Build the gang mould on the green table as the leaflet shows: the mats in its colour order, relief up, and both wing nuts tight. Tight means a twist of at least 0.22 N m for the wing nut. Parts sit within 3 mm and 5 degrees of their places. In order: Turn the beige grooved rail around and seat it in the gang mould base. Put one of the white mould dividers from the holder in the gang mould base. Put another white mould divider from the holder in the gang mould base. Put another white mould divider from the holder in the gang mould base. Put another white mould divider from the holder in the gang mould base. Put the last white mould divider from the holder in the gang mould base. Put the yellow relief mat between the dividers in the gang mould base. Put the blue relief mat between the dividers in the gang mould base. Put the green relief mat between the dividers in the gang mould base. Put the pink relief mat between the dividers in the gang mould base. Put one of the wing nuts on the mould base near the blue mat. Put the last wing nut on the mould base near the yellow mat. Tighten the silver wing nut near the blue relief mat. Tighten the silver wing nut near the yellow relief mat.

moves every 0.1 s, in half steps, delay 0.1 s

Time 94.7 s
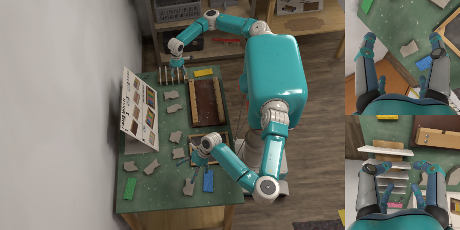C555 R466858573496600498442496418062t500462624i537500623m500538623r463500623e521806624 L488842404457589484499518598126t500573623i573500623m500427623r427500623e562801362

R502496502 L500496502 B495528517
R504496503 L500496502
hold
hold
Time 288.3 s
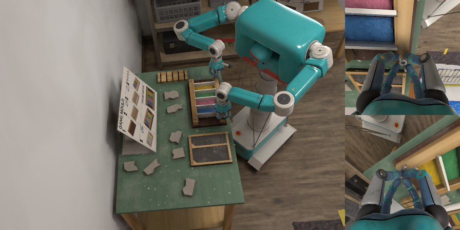C555 R526860567500600500412500453013t500487621i514500622m500512621r485500622e480817622 L530866497499600500579500561022t500518623i518500623m500482623r481500623e596805467

R500498500500384500500i503500501 L501494503500604500500r504500499
R500498500500386500500 L499484502
R500498500500386500500 L499472502500498500500e503494497
R500496500500384500500 L499468502499442502500r504500499e501496498
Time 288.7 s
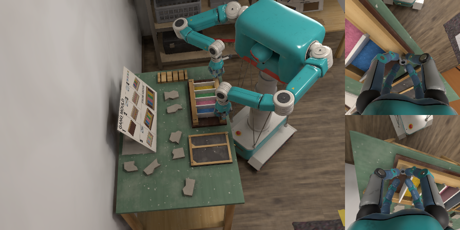C555 R525860567500600499488499401021t500483623i517500623m500517623r483500623e479812622 L530863497500600501599500514022t500518623i518500623m500482623r481500624e595803467

R500498500500384500500 L500476500500404500500r504500499
R503498499500384500500 L501486498500388500500r501500500
R503498499500384500500 L503494499500384500500r499500500
R503496499500384500500 L502496501500384500500r498500501
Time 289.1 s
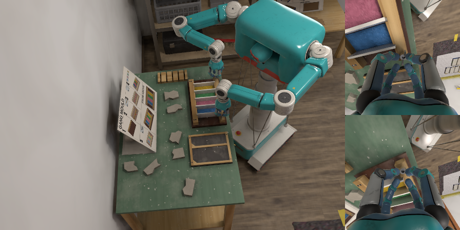C555 R526860567500600500559500419021t500483623i517500623m500517623r483500623e478809621 L529860497499600500570500572022t500518623i518500623m500482623r485500623e596803466

R502498501500384500500 L502496501500384500500r498500500
R502498501500384500500 L502498501500384500500
R502498501500386500500 L502498501500384500500r499500500
R504496502500386500500e498494499 L503498499500386500500e502516501
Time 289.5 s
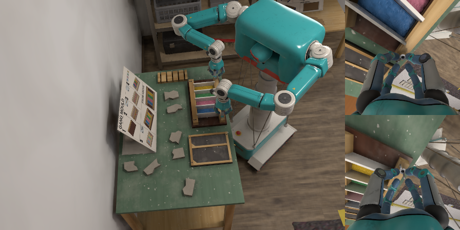C555 R526860567500600500600500503021t500483623i517500623m500517623r483500623e478806621 L530860496499600500480500598022t500518623i518500623m500482623r483500623e596804466

R503496503500384500500 L504498502500386500500
R503498503500384500500 L503498503500384500500
R502498501500384500500 L502496501500384500500
R502498501498384499500 L502498501500384500500
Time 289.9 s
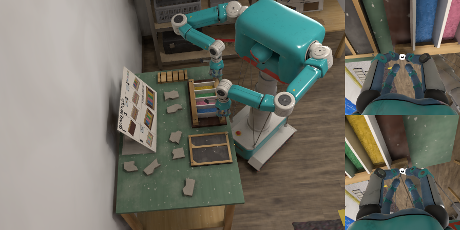C555 R526860567500600500563500578021t500483623i517500623m500517623r483500623e477804620 L530860496500600500413500549022t500518623i518500623m500482623r482500623e596807467

R501498503498384499500 L504498502500384500500
R501496503500384500500 L503496503500384500500
R501496503500392500500 L501496503500384500500
R501498503500432500500 L502498501500384500500e500518504
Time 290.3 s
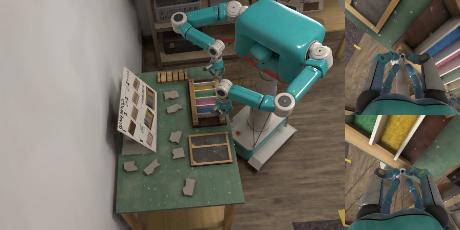C555 R526860567500600500494500600021t500483623i517500623m500517623r483500623e477801620 L530860497500600500403500476022t500518623i518500623m500482623r482500623e596809467

L502498501500384500500
L501496503500386500500
L500498504500386500500
L501498503500384500500
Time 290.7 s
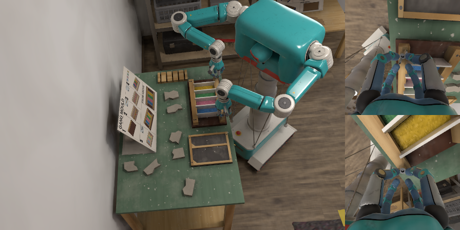C555 R526860567500600500474500597021t500483623i517500623m500517623r483500623e477801620 L530860497500600500454500411022t500518623i518500623m500482623r482500623e596812468

L499498502500384500500e501522509
L499496502500384500500
L502498501500392500500
R502498501 L502498501500432500500
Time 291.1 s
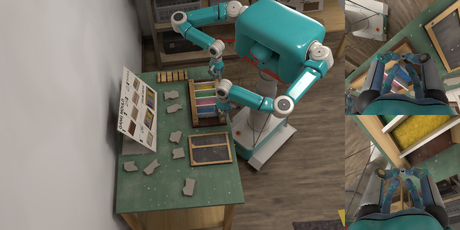C555 R526860567500600500474500597021t500483623i517500623m500517623r483500623e477800620 L530860497500600500538500407022t500518623i518500623m500482623r482500623e597816470

hold
L500496500500496500500
hold
R502498501 L502498501
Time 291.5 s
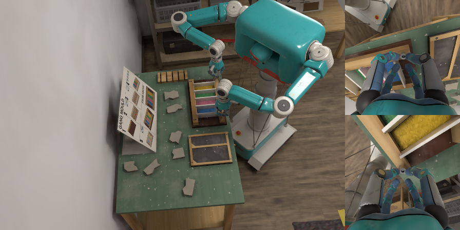C555 R526860567500600500474500597021t500483623i517500623m500517623r483500623e477801620 L530860497500600500556500417022t500518623i518500623m500482623r482500623e597817470

R502508501497504501500 L500508500500506500500
R500518500497510501500 L499518497498510499500
R502522501500510500500 L501522498498512499500
R502520501500518500500 L502520501500518500500
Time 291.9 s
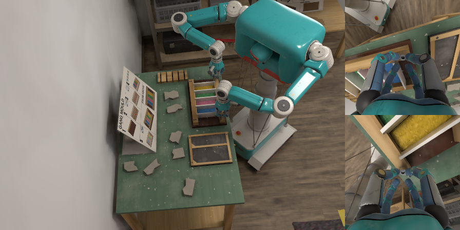C555 R526863567500600499479501598021t500483623i517500623m500517623r483500623e477803620 L530864496500600500550500414022t500518623i518500623m500482623r482500623e597818470

R502512501500554500500 L502512501500554500500
R500502500500592500500 L502504501500594500500
R500498500500612500500 L502498501500612500500
R500498500500616500500 L502496501500614500500
